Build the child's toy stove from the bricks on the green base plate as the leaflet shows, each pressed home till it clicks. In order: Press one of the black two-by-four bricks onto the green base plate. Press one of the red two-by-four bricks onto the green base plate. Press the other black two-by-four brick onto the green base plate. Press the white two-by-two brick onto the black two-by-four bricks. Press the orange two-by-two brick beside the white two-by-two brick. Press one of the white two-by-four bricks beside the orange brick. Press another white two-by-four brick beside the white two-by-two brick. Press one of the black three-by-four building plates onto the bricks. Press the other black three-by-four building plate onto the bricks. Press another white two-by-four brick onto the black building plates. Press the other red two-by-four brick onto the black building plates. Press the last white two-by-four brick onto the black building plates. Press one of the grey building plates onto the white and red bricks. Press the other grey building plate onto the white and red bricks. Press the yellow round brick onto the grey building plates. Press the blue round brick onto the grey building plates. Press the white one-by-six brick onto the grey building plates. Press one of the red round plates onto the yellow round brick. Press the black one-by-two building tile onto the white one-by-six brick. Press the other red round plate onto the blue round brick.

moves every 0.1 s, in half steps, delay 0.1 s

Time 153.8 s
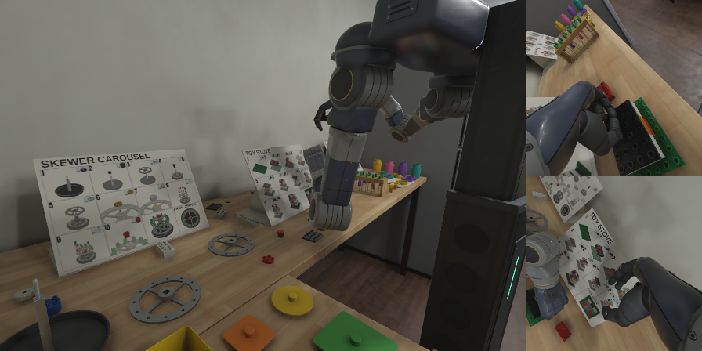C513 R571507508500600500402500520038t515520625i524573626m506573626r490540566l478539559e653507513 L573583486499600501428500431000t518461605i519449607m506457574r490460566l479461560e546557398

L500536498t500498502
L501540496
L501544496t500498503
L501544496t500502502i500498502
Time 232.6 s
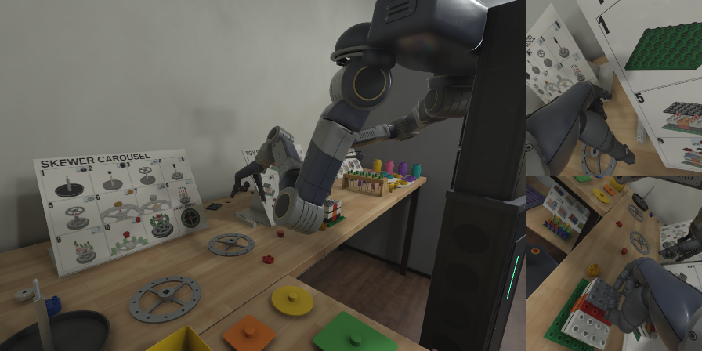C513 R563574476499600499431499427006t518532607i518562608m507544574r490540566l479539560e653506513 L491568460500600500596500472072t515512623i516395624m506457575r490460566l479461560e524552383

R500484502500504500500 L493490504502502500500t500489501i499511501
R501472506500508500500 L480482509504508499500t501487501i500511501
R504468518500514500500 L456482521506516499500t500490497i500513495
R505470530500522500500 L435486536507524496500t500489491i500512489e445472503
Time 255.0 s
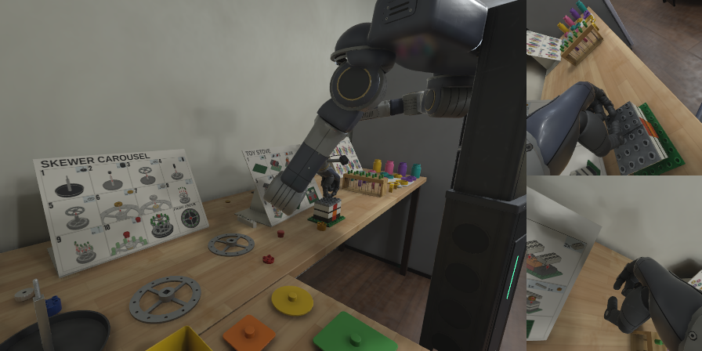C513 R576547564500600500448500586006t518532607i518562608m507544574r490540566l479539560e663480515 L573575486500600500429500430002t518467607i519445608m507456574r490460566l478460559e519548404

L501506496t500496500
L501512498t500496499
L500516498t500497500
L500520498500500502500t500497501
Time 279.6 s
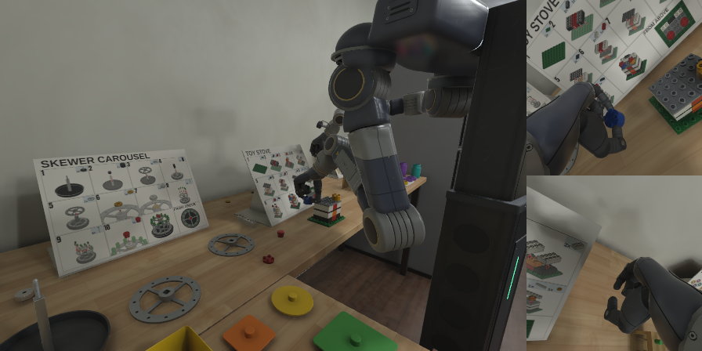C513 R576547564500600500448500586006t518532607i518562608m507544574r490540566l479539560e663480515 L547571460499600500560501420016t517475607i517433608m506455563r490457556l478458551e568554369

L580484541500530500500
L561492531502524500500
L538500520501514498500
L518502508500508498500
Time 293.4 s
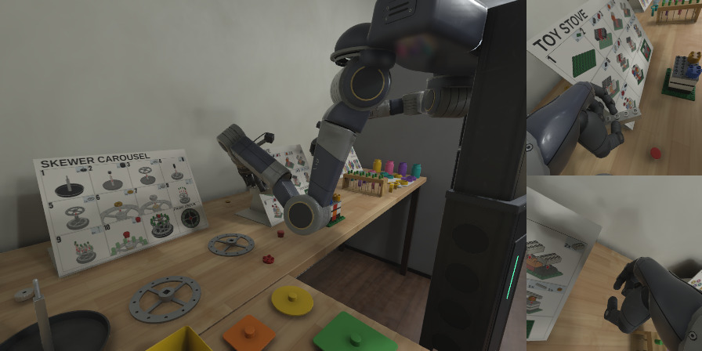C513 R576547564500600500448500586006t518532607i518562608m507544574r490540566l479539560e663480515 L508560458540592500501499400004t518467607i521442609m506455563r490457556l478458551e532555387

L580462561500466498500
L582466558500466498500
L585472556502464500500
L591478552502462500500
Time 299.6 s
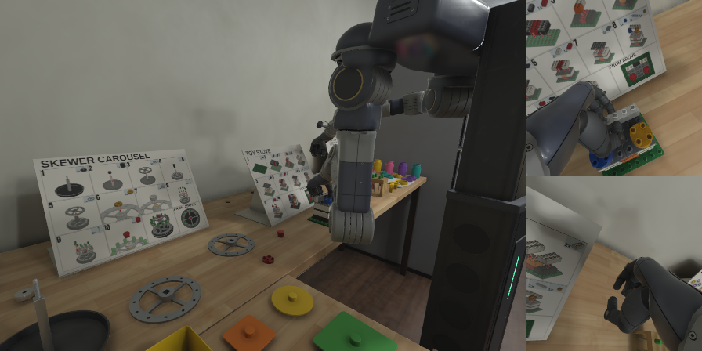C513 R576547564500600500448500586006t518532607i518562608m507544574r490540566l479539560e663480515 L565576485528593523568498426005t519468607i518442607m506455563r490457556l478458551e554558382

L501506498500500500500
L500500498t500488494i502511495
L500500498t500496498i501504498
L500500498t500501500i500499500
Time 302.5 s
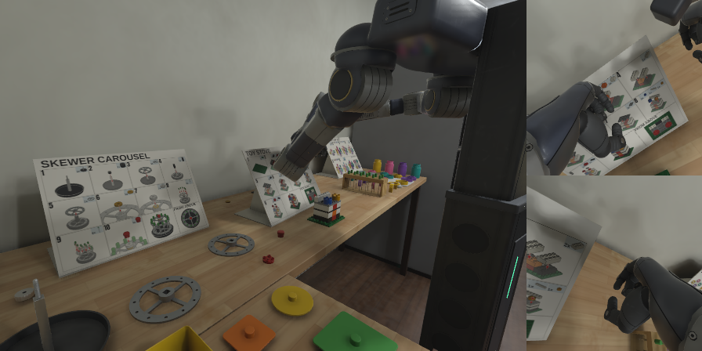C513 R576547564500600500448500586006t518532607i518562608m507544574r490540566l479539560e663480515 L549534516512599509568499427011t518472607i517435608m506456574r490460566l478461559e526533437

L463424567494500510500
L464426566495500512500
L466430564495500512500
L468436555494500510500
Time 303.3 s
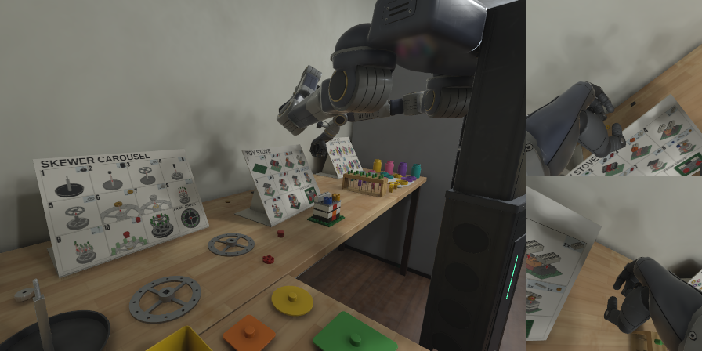C513 R576547565500600500448500586006t518532607i518562608m507544574r490540566l479539560e663480515 L536508540500600500568500427011t518472607i517435608m506456574r490460566l478461559e529498458

hold
hold
hold
B506497500
B516493501
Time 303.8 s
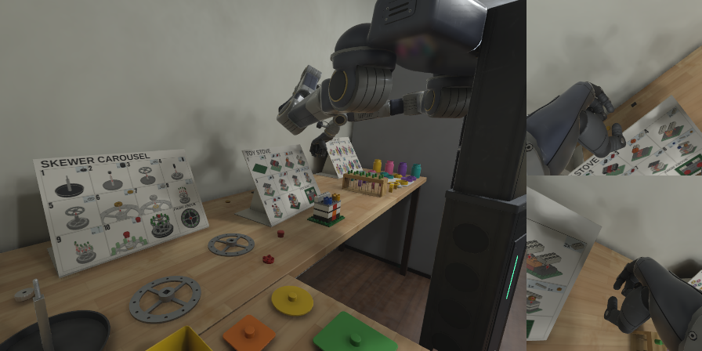C513 R576547564500600500448500586006t518532607i518562608m507544574r490540566l479539560e663480515 L535508540500600500568500427011t518472607i517435608m506456574r490460566l478461559e529498458

B526488501
B535483502
B541480502
B544479502
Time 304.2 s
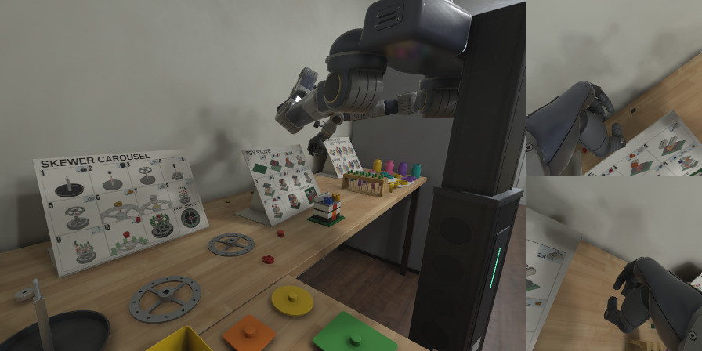C513 R574547575500600500448500586006t518532607i518562608m507544574r490540566l479539560e661480527 L533508551500600501568500427011t518472607i517435608m506456574r490460566l478461559e528498469

B544480502
B541481502
B535484502
B528487501
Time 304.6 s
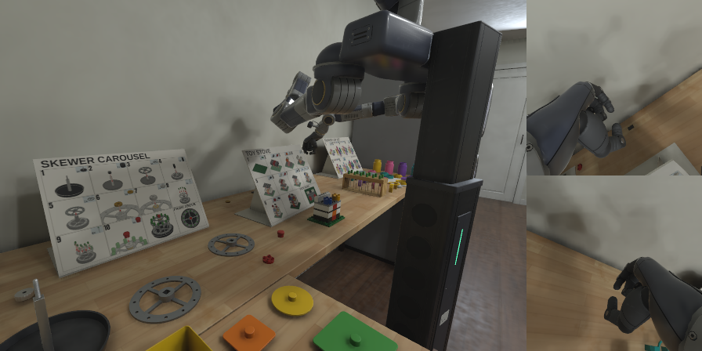C513 R571547598500600500448500585006t518532607i518562608m507544574r490540566l479539560e658480548 L530508573500600500569500427011t518472607i517435608m506456574r490460566l478461559e525498490

B518492500
B507497500
hold
hold
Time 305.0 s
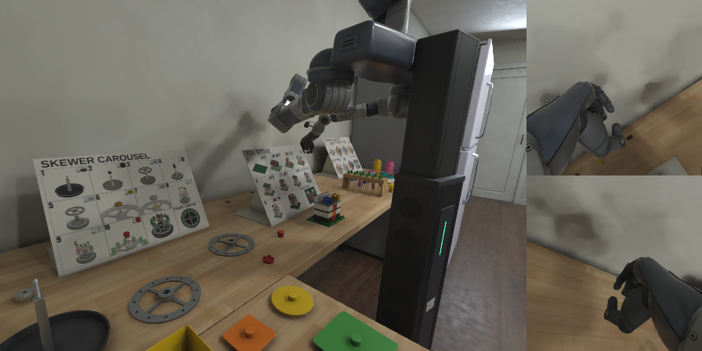C513 R569547607500600499447501585006t518532607i518562608m507544574r490540566l479539560e657480558 L529509583500600500569500427011t518472607i517435608m506456574r490460566l478461559e524498499

hold
hold
hold
hold
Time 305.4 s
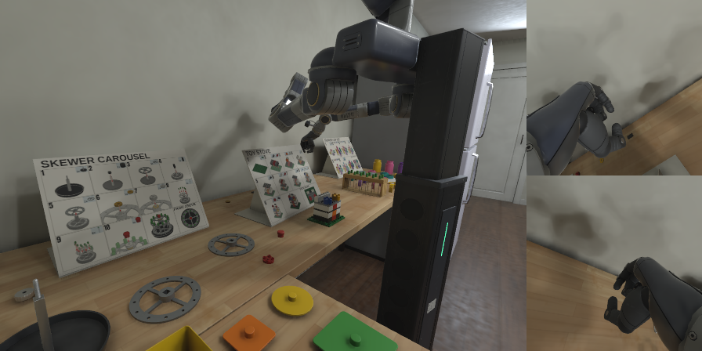C513 R569547606500600500447500585006t518532607i518562608m507544574r490540566l479539560e657480558 L529508581500600500569500427011t518472607i517435608m506456574r490460566l478461559e524498499

hold
hold
hold
R500500498
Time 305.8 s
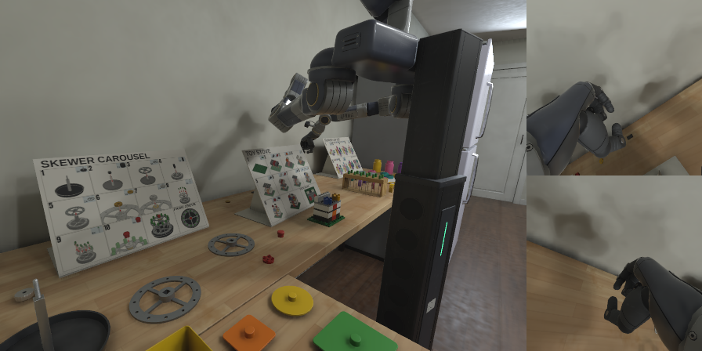C513 R569547606500600500447500585006t518532607i518562608m507544574r490540566l479539560e657480558 L529508581500600500569500427011t518472607i517435608m506456574r490460566l478461559e524498499

R500508498e496512501 L500508498e502506501
R500520498e496524501 L500522498e502520501
R499534496e496536501 L499534496e500534500
R499546496e494546501 L499544496e500544500
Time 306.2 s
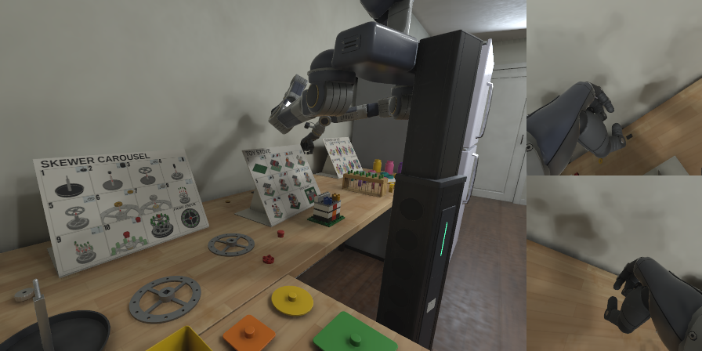C513 R569549606500600500447500585006t518532607i518562608m507544574r490540566l479539560e657482558 L529511581500600500569500427011t518472607i517435608m506456574r490460566l478461559e524501499

R499550496e496552501 L499550496e500548500
R500546498e496550501 L499548496e500546500
R500540498e496546501 L499542496e500542500
R500536498e496542501 L501538496e502538501
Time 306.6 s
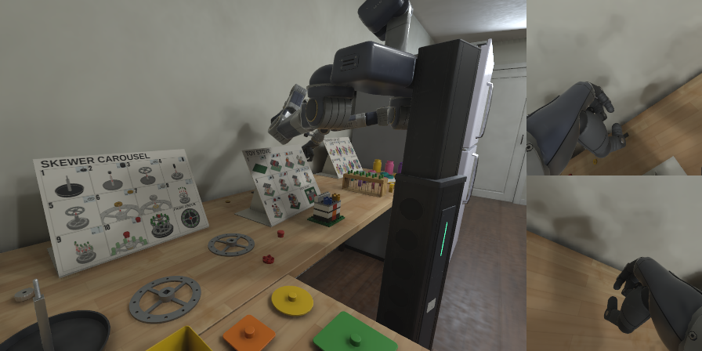C513 R569561606500600500447500585006t518532607i518562608m507544574r490540566l479539560e657493558 L529522581500600500569500427011t518472607i517435608m506456574r490460566l478461559e524511498

R499534496e496538501 L501534496e502534501
R499532496e496536501 L500530498e500532502
R499536496e496540501 L500536498e500536502
R500534498e496542501 L499536496e502538501
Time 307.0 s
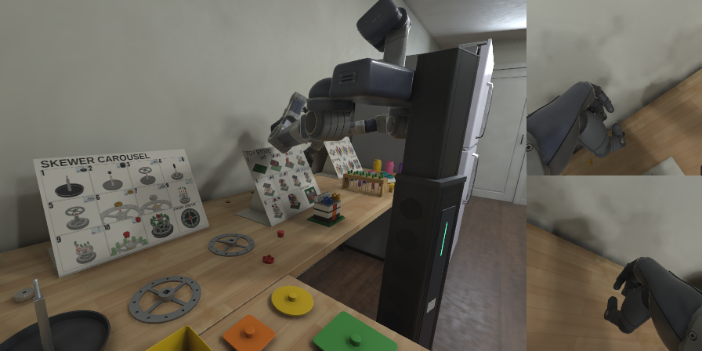C513 R569569606500600500447500585006t518532607i518562608m507544574r490540566l479539560e657501558 L529530581500600500569500427011t518472607i517435608m506456574r490460566l478461559e524519498

R500524498e498534500 L499526496e502530501
R501510498 Le500512502
hold
hold
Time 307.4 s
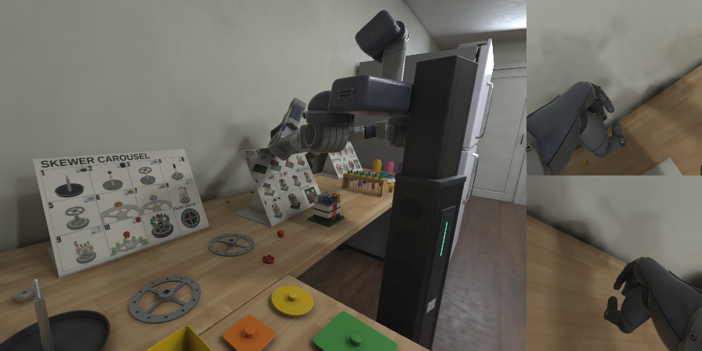C513 R569575606500600500447500585006t518532607i518562608m507544574r490540566l479539560e657508558 L529536581500600500569500427011t518472607i517435608m506456574r490460566l478461559e524526499

R499500496
hold
hold
L497484495
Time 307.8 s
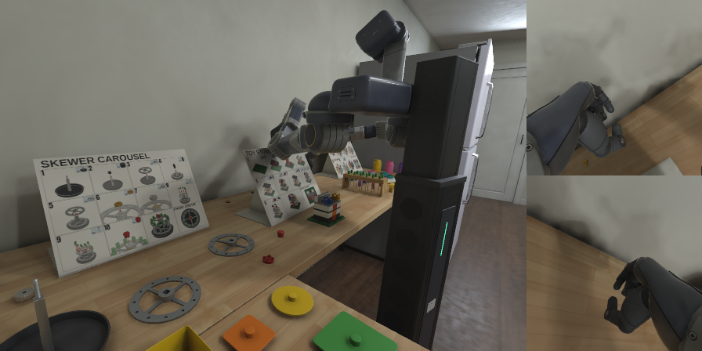C513 R569575606500600500447500585006t518532607i518562608m507544574r490540566l479539560e657508558 L529535581500600500569500427011t518472607i517435608m506456574r490460566l478461559e524526499

L496464491500496500500
L485442479500490500500
L473426465500486500500
L456422453500482500500
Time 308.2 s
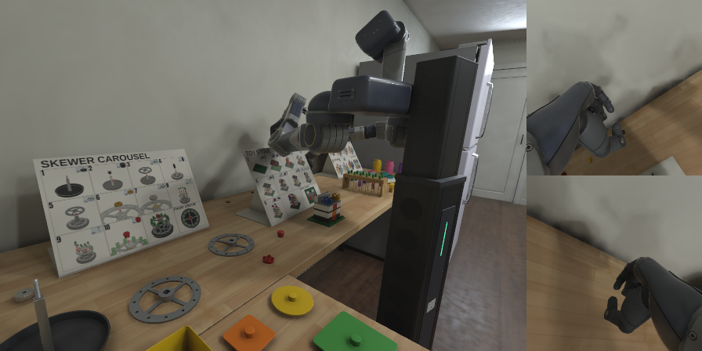C513 R569575606500600500447500585006t518532607i518562608m507544574r490540566l479539560e657508558 L527528580500600500571500430011t518472607i517435608m506456574r490460566l478461559e524521500

L444426446500478500500
L435436442500476500500
Re494502501 L430442441500476500500e449456477
L424452440500476500500e417432452
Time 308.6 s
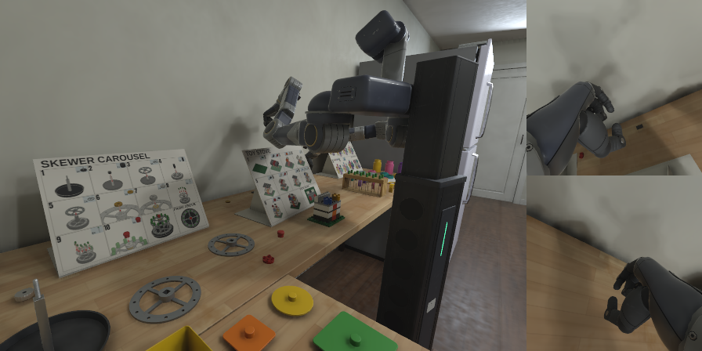C513 R569575606500600500447500585006t518532607i518562608m507544574r490540566l479539560e657508558 L516512569500600501582501442011t518472607i517435608m506456574r490460566l478461559e518513498

L419460437500476500500e405422430
L416470434498476499500e421430427
L416476434498478499500e439446432
L415484436500476500500e447464435
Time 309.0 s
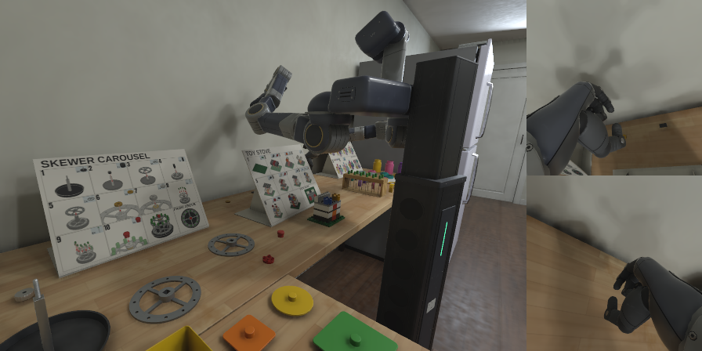C513 R569575606500600500447500585006t518532607i518562608m507544574r490540566l479539560e657508558 L498503555500600500591500459011t518472607i517435608m506456574r490460566l478461559e500498485

L415492436500474500500e454478437
L416502434500474500500e459486440
L416510434500474500500e463494441
L420522433500474500500e466502442
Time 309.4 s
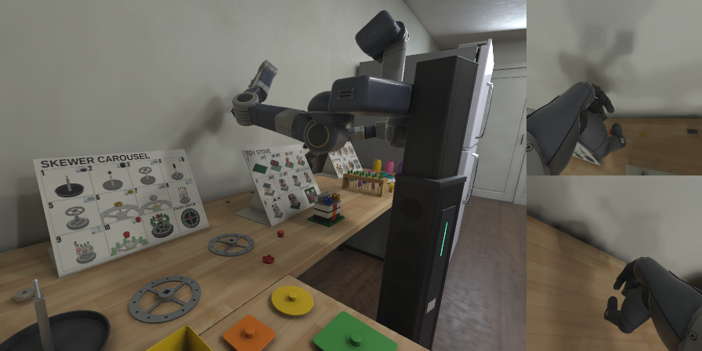C513 R569575606500600500447500585006t518532607i518562608m507544574r490540566l479539560e657508558 L479502541500600500597500477011t518472607i517435608m506456574r490460566l478461559e489492470

L424532432500474500500e466510442
L429544435500472500500e471504437
L433554436500472498500e475508440
L440560438500472500500e478520452
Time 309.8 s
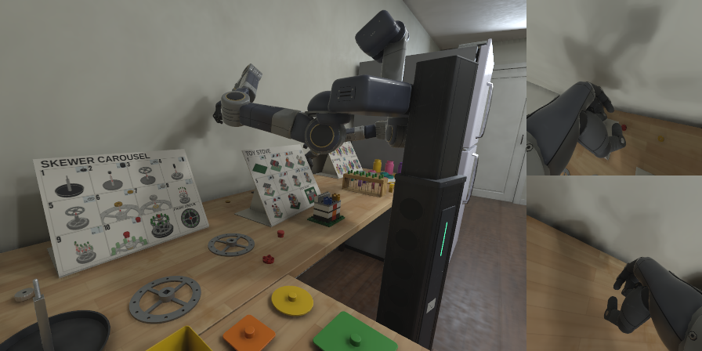C513 R569574606500600500447500585006t518532607i518562608m507544574r490540566l479539560e657508558 L462509527500600500600500498011t518472607i517435608m506456574r490460566l478461559e481493456

L447568441500472500500e481522455
L453576443498474500500e485518454
L458580446500474500500e489512455
L461584450500474500500e492510459
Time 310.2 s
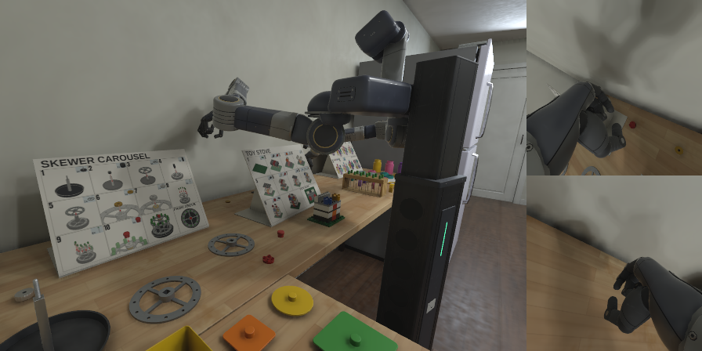C513 R569575606500600500447500585006t518532607i518562608m507544574r490540566l479539560e657508558 L449525513500600500598500519011t518472607i517435608m506456574r490460566l478461559e477497443

L466586453500476500500e492526467
L469590456500478500500e492540475
L472594459500480500500
L477596464500482500500
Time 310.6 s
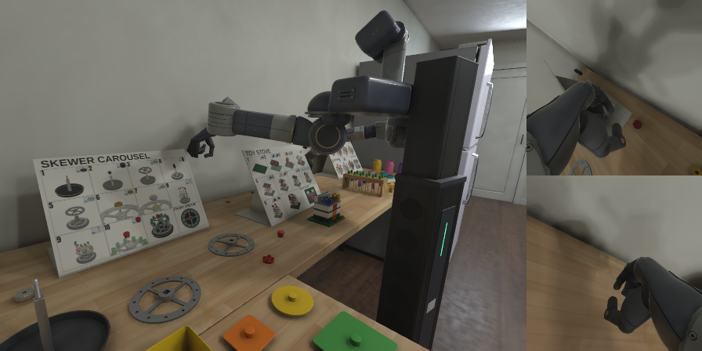C513 R569575606500600500447500585006t518532607i518562608m507544574r490540566l479539560e657508558 L441544503500600500593500537011t518472607i517435608m506456574r490460566l478461559e475502435

L480596468500484500500
L483598471500486500500e500546492
L488600474498488500500
L491596481500490502500
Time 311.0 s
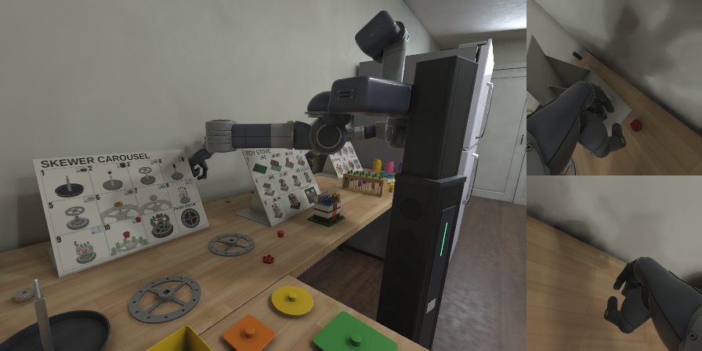C513 R569575606500600500447500585006t518532607i518562608m507544574r490540566l479539560e657508558 L436567496501600500587499549011t518472607i517435608m506456574r490460566l478461559e474514431

L495590489500494502500
L498568492500496500500e505530505
L501544496
L502520500
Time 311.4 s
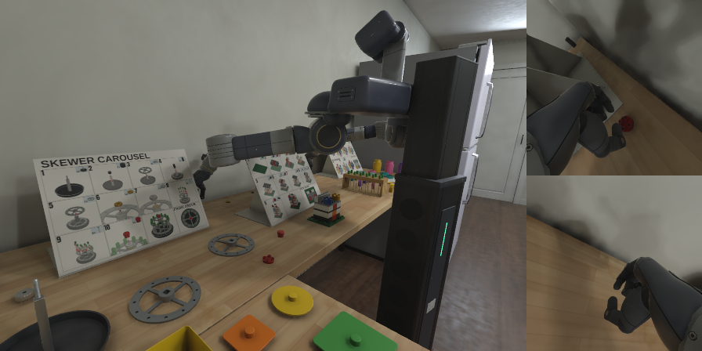C513 R569575606500600500447500585006t518532607i518562608m507544574r490540566l479539560e657508558 L434586493500600500584500554011t518472607i517435608m506456574r490460566l478461559e475524432

hold
L502498500
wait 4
L504496499
hold
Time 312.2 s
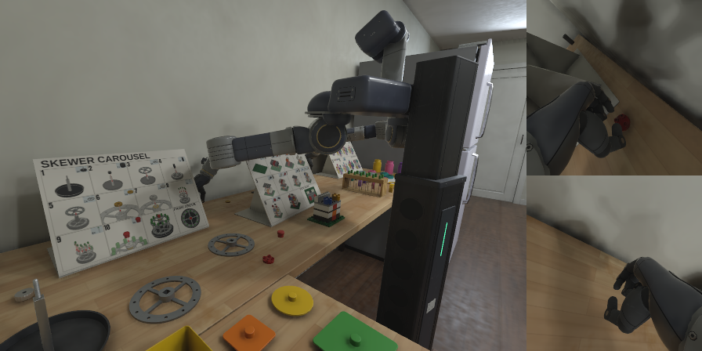C513 R569575606500600500447500585006t518532607i518562608m507544574r490540566l479539560e657508558 L434589493500600500584500554011t518472607i517435608m506456574r490460566l478461559e475525432

hold
hold
L501504498
L503512497499500502500
L503518497
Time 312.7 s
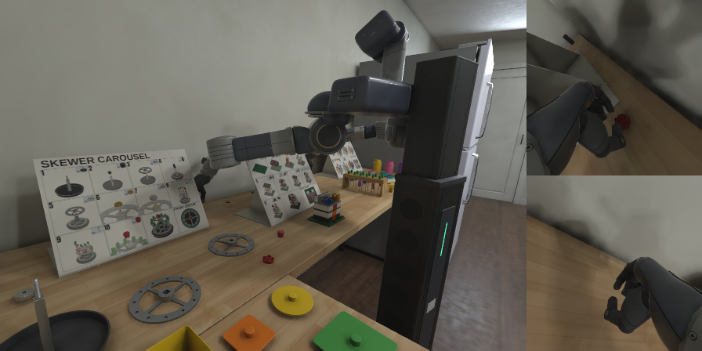C513 R569575606500600500447500585006t518532607i518562608m507544574r490540566l479539560e657508558 L434589493500600500584500554011t518472607i517435608m506456574r490460566l478461559e475525432

L501520498
L501518498
L502512500
L502506500
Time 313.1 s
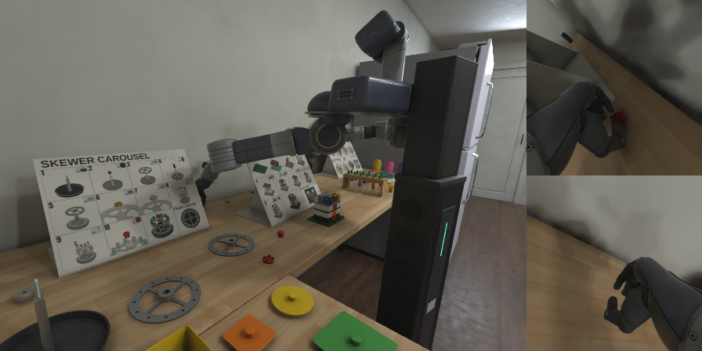C513 R569575606500600500447500585006t518532607i518562608m507544574r490540566l479539560e657508558 L434594493500600499584501554011t518472607i517435608m506456574r490460566l478461559e476528432

L501504498
hold
hold
Lt500496499i501504500
Lt500495499i501505500
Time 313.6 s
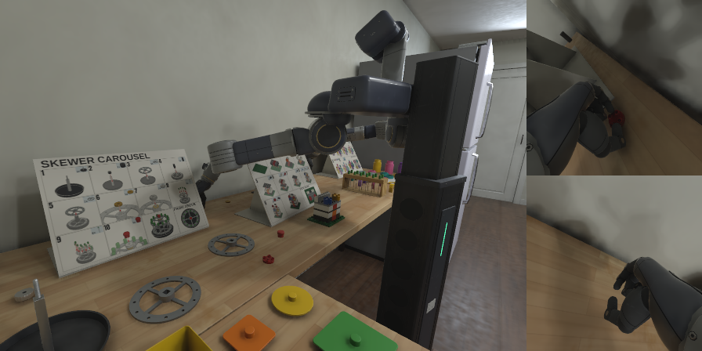C513 R569575606500600500447500585006t518532607i518562608m507544574r490540566l479539560e657508558 L434595493499600499584501554011t518472607i517435608m506456574r490460566l478461559e476529432

hold
Lt500501500i499500500
Lt500498498i500503498m500500499r500500499
Lt500495497i501506497m500500497r500500497l501500497
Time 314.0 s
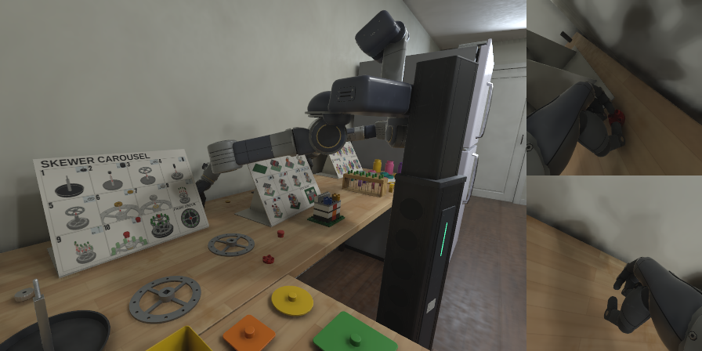C513 R569575606500600500447500585006t518532607i518562608m507544574r490540566l479539560e657508558 L434595493499600499584501554008t518469607i518437608m506456574r490460566l478461559e476529432

Lt500495498i501505498
Lt500495498i501506498m500500497r500500497
Lt500494498m500500497r500500497l501500498
Lm500500497l500500498
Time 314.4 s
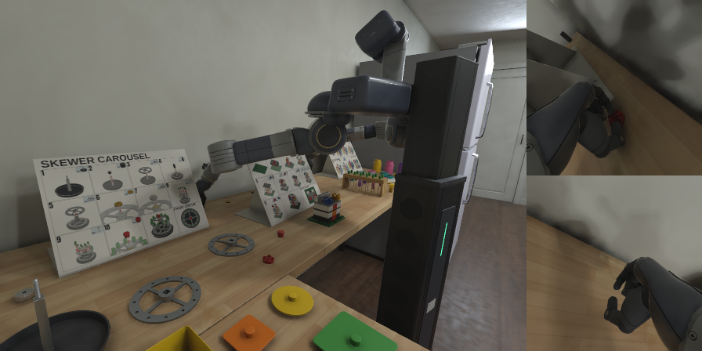C513 R569575606500600500447500585006t518532607i518562608m507544574r490540566l479539560e657508558 L434595493499600499584501554008t518469606i518438608m507456571r490460563l479461557e476529432

Li501507497m500500497r500500497l500500498
R501496498 L502498500t500493497m500500497r500500497l500500498
R501480498 L502490500m500500497l500499498
R502460500 L502482500m500500497r500499498l500499498
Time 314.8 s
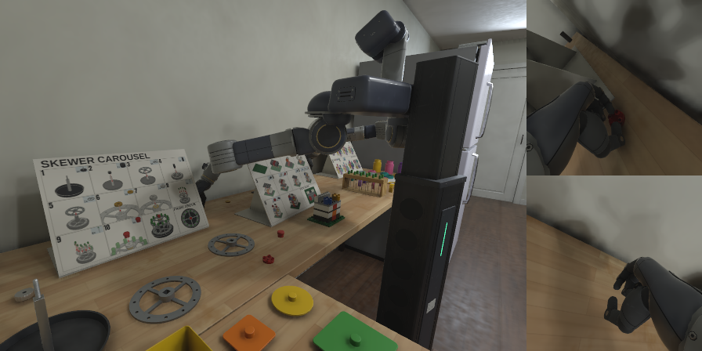C513 R569574606500600500447500585006t518532607i518562608m507544574r490540566l479539560e657508558 L434595493499600499584501554008t518469607i518438608m507456567r490460559l479461554e476529432

R502442500e498470499 L503474497m500500497l500499498
R502430500e499462496 L508466498500504500500t501492497i502508497m500499498r500499499
R501442498 L516450500502512500500m500499498r499499499l500499499e493472489
R500464498 L527436502500520500500t501492496l500499499e494464475
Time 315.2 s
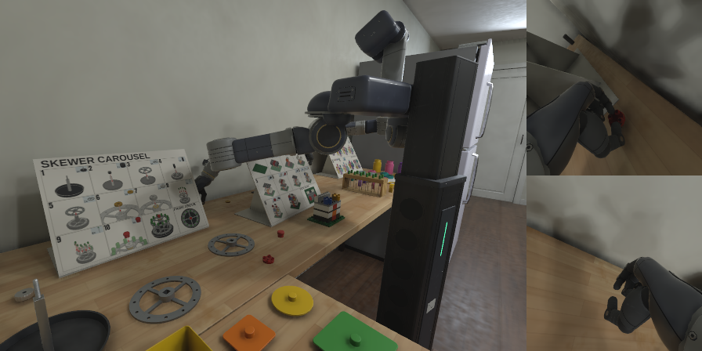C513 R569563606500600500448500585006t518532607i518562608m507544574r490540566l479539560e657502557 L435590493499600499585501553008t517469607i518438608m507456564r490459557l478459552e476526431

R502482500 L535432500500528500500i501509496r500499499e495466472
L539436499500532500500t501491496i501509495r500499499e497464464
L536444495500536500500r500498499
L534454494500536498500
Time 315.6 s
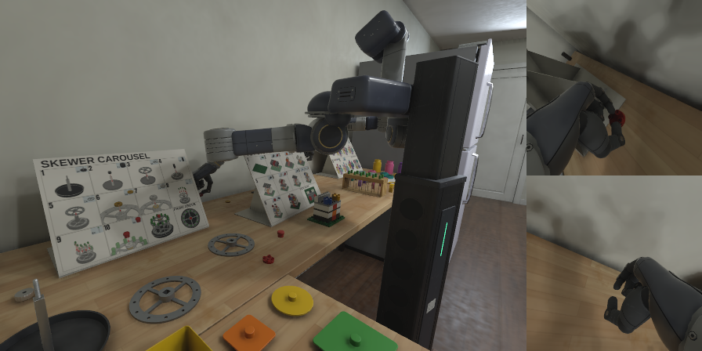C513 R569558606500600500448500585006t518532607i518562608m507544574r490540566l479539560e658499557 L442576493499600500594501535008t518469607i518438609m507455562r490458556l478458551e474518424

L529464491500536498500
L524468490500536500500
L524472488500536500500
L523476486502536500500e511482452
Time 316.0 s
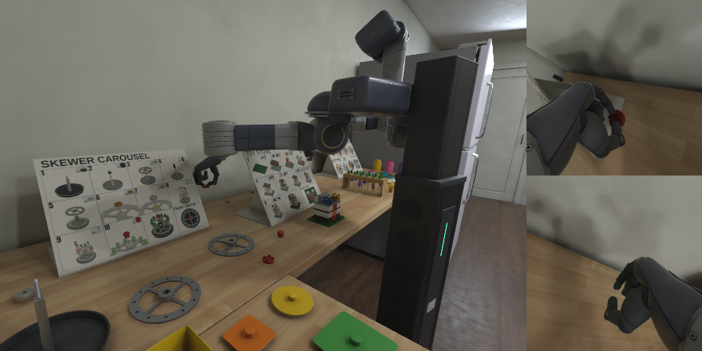C513 R569558606500600500447500585006t518532607i518562608m507544574r490540566l479539560e657499557 L448567492499600500600501507008t518469607i518438608m507455562r490457556l478458551e476514414

L521480485502536500500
L521484485500536500500
L521486485500536500500
L521488485500536500500
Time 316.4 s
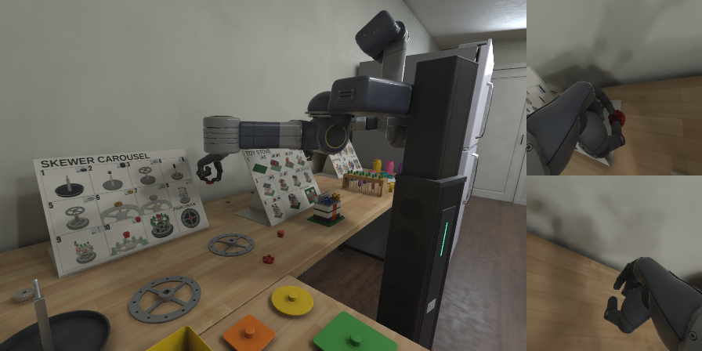C513 R569558606500600500447500585006t518532607i518562608m507544574r490540566l479539560e657499557 L453563489499600500598501479008t518469607i518438608m507455562r490457556l478458551e479511403

L523492484500536498500
L523494484500536498500e520500456
L525498484502534500500e523498458
L527500483502534500500e525504457
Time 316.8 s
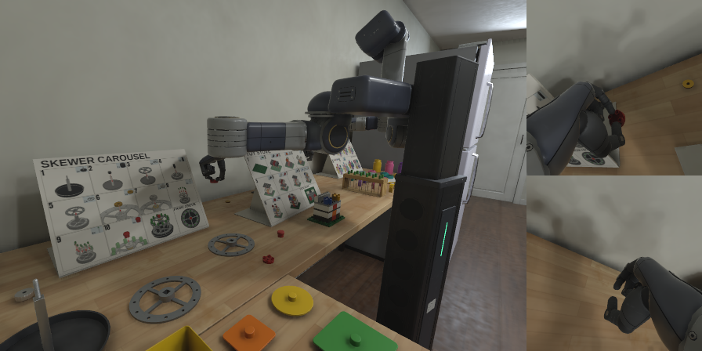C513 R569558606500600500447500585006t518532607i518562608m507544574r490540566l479539560e657499557 L458561485500600500588500452008t518469607i518438608m507455562r490457556l478458551e483511393

L531506482500536500500
L533512484500536500500
L537522485500536500500
L540530486500534500500
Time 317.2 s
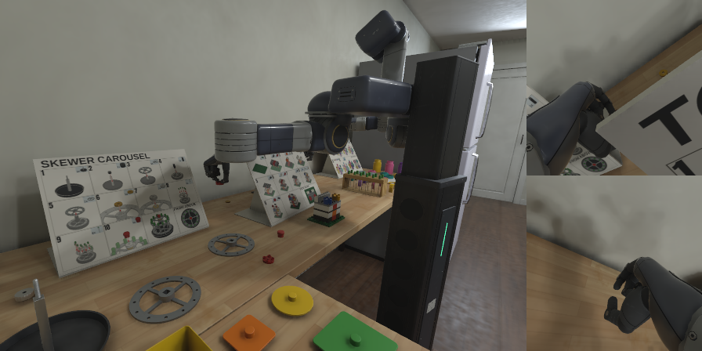C513 R569558606500600500447500585006t518532607i518562608m507544574r490540566l479539560e657499557 L464562482499600500572501430008t518469607i518438608m507455562r490457556l478458551e489513384

L535540490500526500500
L529550493500520498500
L519546495501512498500e509522496
L509534496502504500500
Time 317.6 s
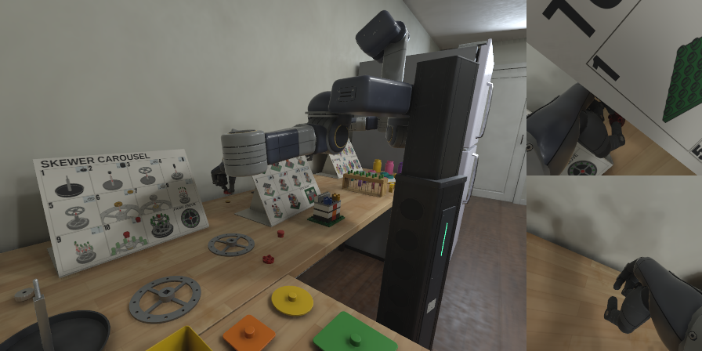C513 R569558606500600500447500585006t518532607i518562608m507544574r490540566l479539560e657499557 L471572480500600500555500417008t518469607i518438608m507455562r490457556l478458551e494520379

L503518497500502500500
hold
L502500500
hold
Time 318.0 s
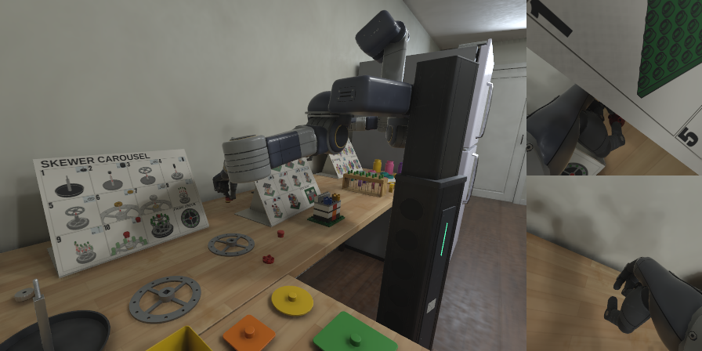C513 R569558606500600500447500585006t518532607i518562608m507544574r490540566l479539560e657499557 L472577480500600500553500415008t518469607i518438608m507455562r490457556l478458551e495522379

hold
hold
hold
R502498500
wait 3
B499497505
B498492513
B496486522
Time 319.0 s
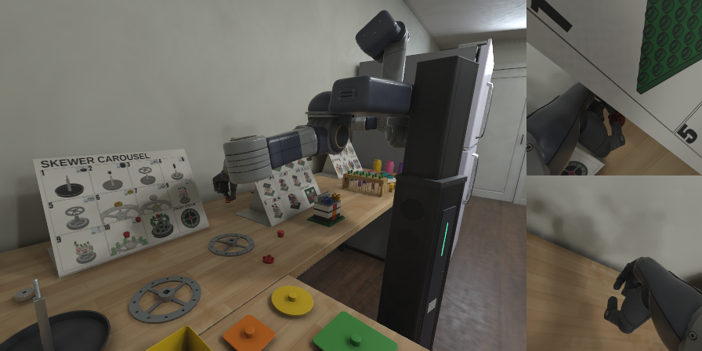C513 R568558606501600500447500585006t518532607i518562608m507544574r490540566l479539560e657499557 L473577478500600500554500416008t518469607i518438608m507455562r490457556l478458551e496522378

L506496501500500502500 B495481530
B493475538
B492470546
L502498500 B491466553
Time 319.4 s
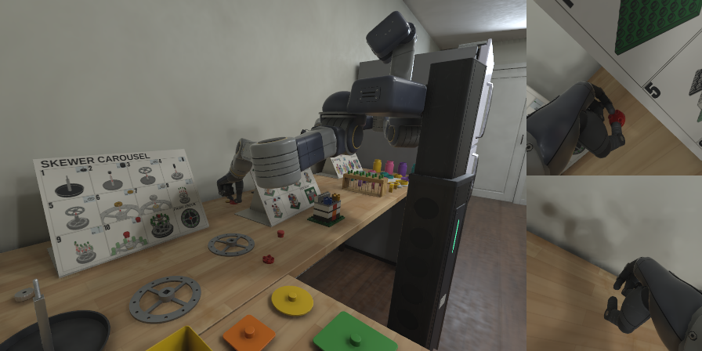C513 R561558604500600500438500579006t518532607i518562608m507544574r490540566l479539560e655499564 L479577468500600500562500422008t518469607i518438608m507455562r490457556l478458551e510522371

B491462560
B490459565
B490456570
B489453574
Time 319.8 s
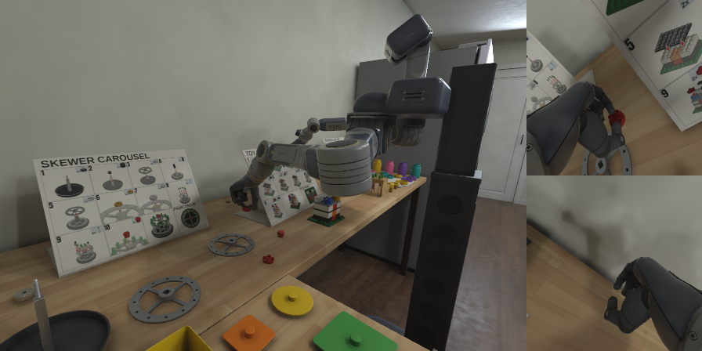C513 R547558599500600500424500565006t518532607i518562608m507544574r490540566l479539560e647499577 L493577449500600500576501435008t518469607i518438608m507455562r490457556l478458551e540522361

B489451577
B488450578
B488449579
B489449579
